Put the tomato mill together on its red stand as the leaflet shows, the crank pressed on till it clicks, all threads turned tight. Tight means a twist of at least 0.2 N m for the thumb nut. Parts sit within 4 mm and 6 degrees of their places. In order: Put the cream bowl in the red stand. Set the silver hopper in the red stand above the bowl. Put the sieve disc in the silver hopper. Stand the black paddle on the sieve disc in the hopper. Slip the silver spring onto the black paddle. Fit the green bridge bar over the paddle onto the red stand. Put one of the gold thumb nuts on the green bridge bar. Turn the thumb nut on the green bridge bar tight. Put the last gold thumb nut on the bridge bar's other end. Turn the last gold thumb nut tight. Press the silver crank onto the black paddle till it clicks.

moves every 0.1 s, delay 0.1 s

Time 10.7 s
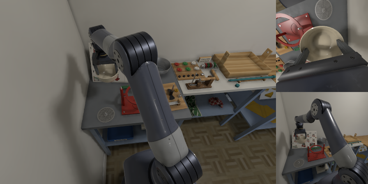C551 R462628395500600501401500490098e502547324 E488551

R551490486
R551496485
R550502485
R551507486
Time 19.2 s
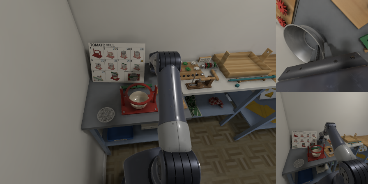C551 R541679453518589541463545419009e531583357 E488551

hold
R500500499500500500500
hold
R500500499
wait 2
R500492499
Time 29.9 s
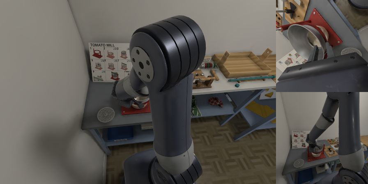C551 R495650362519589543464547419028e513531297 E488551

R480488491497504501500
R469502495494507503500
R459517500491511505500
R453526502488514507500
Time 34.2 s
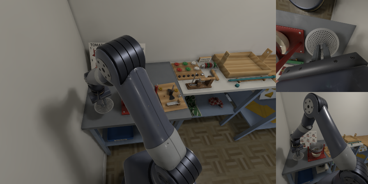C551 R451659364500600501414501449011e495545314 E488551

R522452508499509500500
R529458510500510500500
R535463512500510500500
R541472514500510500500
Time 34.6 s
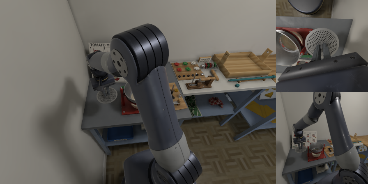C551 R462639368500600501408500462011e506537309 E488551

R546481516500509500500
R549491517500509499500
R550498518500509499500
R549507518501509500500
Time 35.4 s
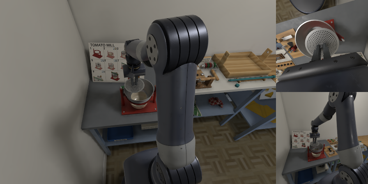C551 R500642381500600500401500487011e519537316 E488551

R509542503
R503531500
R501520499
R501509499
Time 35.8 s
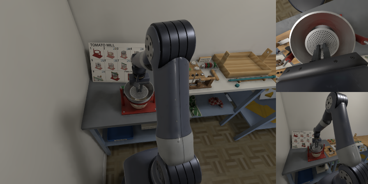C551 R504658383501600500401501490011e518542324 E488551

hold
R500499499
R500499499
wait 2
R501506499
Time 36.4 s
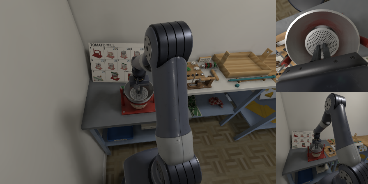C551 R504660383500600500401501490011e518543324 E488551

R501512499
R500513499501501500500
R500511499
R501509499
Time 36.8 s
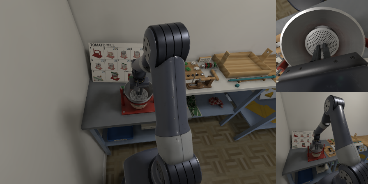C551 R504665382501600501400501491011e517545327 E488551

R501507500500500501517
R501504499
hold
hold
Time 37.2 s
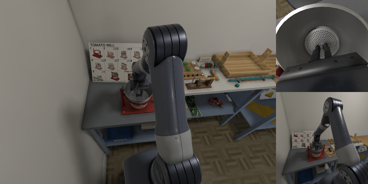C551 R504668382500600501400500491025e517546328 E488551

hold
hold
R500490500
R500479500
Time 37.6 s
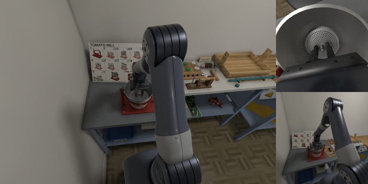C551 R504666382500600501400500491028e518545327 E488551

R502466500500499500500
R505456501500497500500
R515451504500491500500
R527454508500485500500
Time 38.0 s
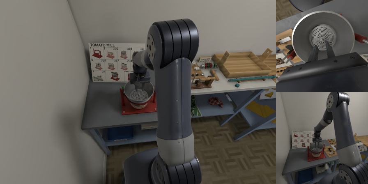C551 R506649383500600501401500485028e521538318 E488551

R540463514500480500500
R549477517499477499500
R556489518499475499500
R557499519500473499500
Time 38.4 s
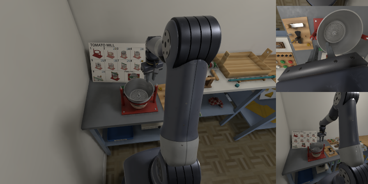C551 R526637390500600500412500453028e530537317 E488551

R559506519500472499500
R557511519500473500500
R554519518500475500500
R549526516501477499500
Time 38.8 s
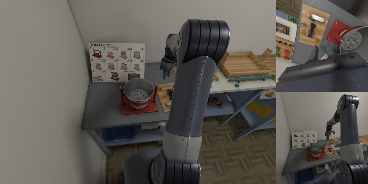C551 R551642398500600500437500422028e540543326 E488551

R537534512501482499500
R525537508501488499500
R512532503500494499500
R504521500
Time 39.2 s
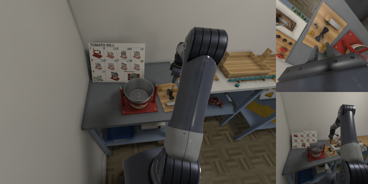C551 R563657402500600500453500412028e546551334 E488551

R500510499
R500503499501500500500
hold
hold
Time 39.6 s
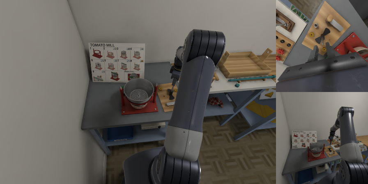C551 R563660402501600501453501412028e547553335 E488551

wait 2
R499499499
hold
R499499499
hold
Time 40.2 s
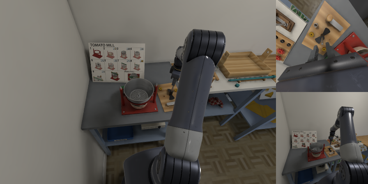C551 R563659402501600501453501412028e546552335 E488551

hold
R500499499
R500503499
R500509498
R501517498
R501525499
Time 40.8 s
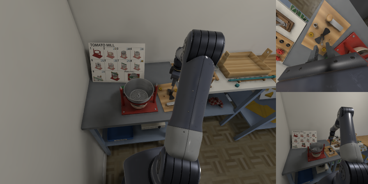C551 R563662402501600501453501412028e547554337 E488551

R501528498
R500526498
R500521499
R500516499
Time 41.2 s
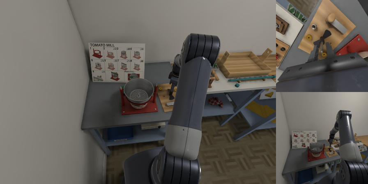C551 R563674402501600500453501412028e548560341 E488551

R500509499
hold
hold
R500499499500500500472
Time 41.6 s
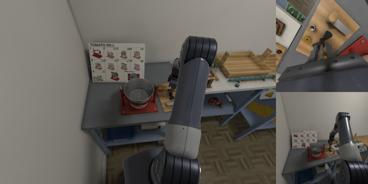C551 R563678402501600501453501412028e548561342 E488551

hold
hold
hold
hold
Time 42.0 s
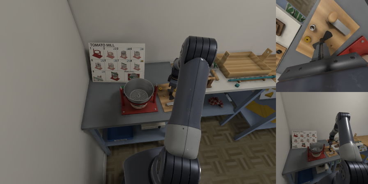C551 R563678402501600500453501412010e548561343 E488551

hold
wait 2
R500490499
R500480499
R500468499
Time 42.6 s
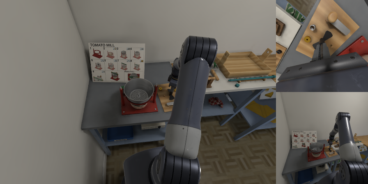C551 R563675402501600501453501412009e548559341 E488551

R499459499500501500500
R497453498500505500500
R494448497500511500500
R491449496499516501500
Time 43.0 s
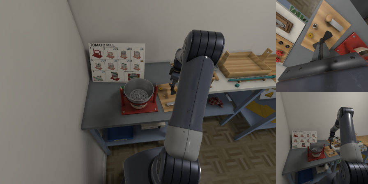C551 R562657401501600501448501414009e545549332 E488551

R487450495499520501500
R481453493500523500500
R474454491500526500500
R468463488500528500500
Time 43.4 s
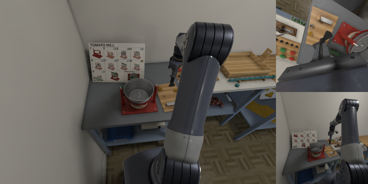C551 R555636399501600501424501435009e540541323 E488551

R461470487500529500500
R456481485499529501500
R453489484500530501500
R452496483500529500500
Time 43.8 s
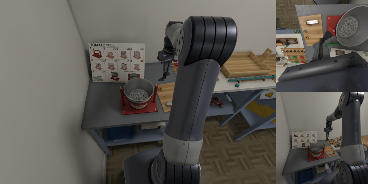C551 R537624393500600500404500473009e533535314 E488551

R450500482500529500500
R451503483500528501500
R453507484500526501500
R461517486500521501500
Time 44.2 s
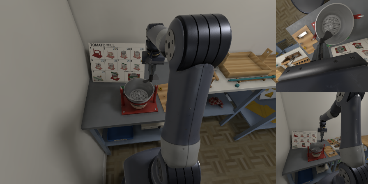C551 R516625386501600500401501516009e525533310 E488551

R470528489500518501500
R481536493500514501500
R491538496500509500500
R497531497
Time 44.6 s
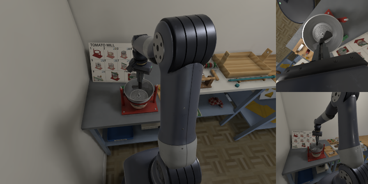C551 R504638383500600500408500539009e521536314 E488551

R500520499500501500500
R501509500
hold
R501499499
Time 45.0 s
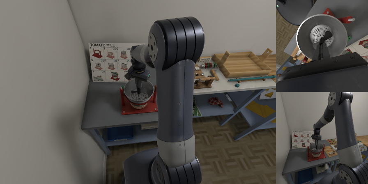C551 R503646383500600500409500541009e520538317 E488551

hold
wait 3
R502499500
hold
hold
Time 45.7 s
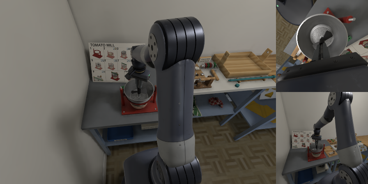C551 R504646383500600500409500541009e520538317 E488551

hold
R500501499
R500503499
R500504499500501500500
R500505499
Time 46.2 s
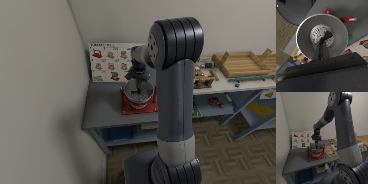C551 R504647383500600500409500541009e520538318 E488551

R501505499
R501505499
R501505499
R500505499
